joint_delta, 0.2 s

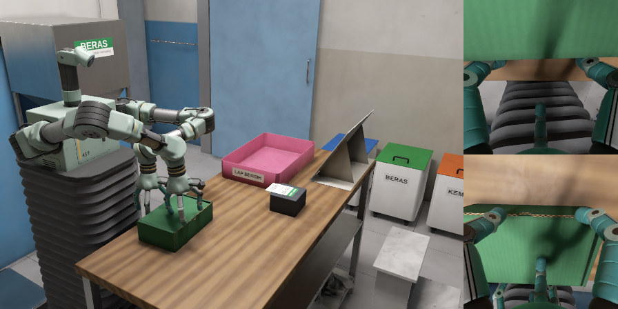R joints 116 6 -129 94 -87 61 -2, 518 -8 948, 13 4 -99, -48 -87 -10, 99, tips 0 -57 147, 50 29 147, -49 29 146. L joints 90 19 -100 129 -131 94 24, 345 16 902, 7 -10 -99, 50 -86 12, 100, tips 0 58 147, 50 -29 147, -50 -29 147. Torso joints 361. Base. Camera 1236 -998 1664, -44 81 -38, 88 48 1

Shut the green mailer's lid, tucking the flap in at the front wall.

R500498492510481483527503t500500500i501500501m496500502 L500500500499501500499501t500500499i501501500m500501500 B500500500
